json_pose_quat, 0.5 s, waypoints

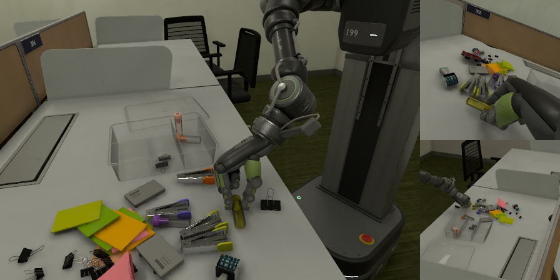R 644 88 28, 24 30 -92, 81 -58 2, 6, tips 16 34 113, 19 63 112, 6 49 62, -12 46 57, -25 44 52. Camera 911 377 381, -52 -70 -49, -79 61 -3
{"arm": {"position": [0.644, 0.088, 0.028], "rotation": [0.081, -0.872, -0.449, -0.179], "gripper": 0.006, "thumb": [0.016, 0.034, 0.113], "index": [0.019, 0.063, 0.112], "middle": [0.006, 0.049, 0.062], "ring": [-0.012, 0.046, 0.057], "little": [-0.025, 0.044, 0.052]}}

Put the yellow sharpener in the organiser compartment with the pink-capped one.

{"arm": {"position": [0.623, 0.017, 0.080], "rotation": [0.058, -0.883, -0.440, -0.151], "gripper": 0.000, "thumb": [0.018, 0.041, 0.111], "index": [0.019, 0.059, 0.112], "middle": [0.006, 0.050, 0.065], "ring": [-0.012, 0.047, 0.058], "little": [-0.026, 0.045, 0.053]}}
